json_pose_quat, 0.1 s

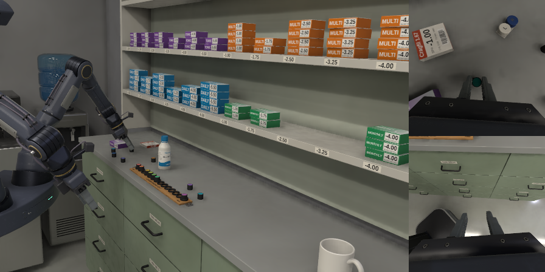R 488 -276 96, 32 38 -87, 76 -65 0, 42. L 332 603 26, 50 15 -85, 29 -96 0, 20. Camera 941 -1275 548, -12 97 -23, 99 13 4
{"right": {"position": [0.488, -0.276, 0.096], "rotation": [0.108, -0.878, -0.403, -0.233], "gripper": 0.042}, "left": {"position": [0.332, 0.603, 0.026], "rotation": [0.040, -0.952, -0.139, -0.268], "gripper": 0.020}}

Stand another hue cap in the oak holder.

{"right": {"position": [0.489, -0.275, 0.096]}, "left": {"position": [0.335, 0.600, 0.043], "rotation": [0.038, -0.955, -0.131, -0.263], "gripper": 0.010}}
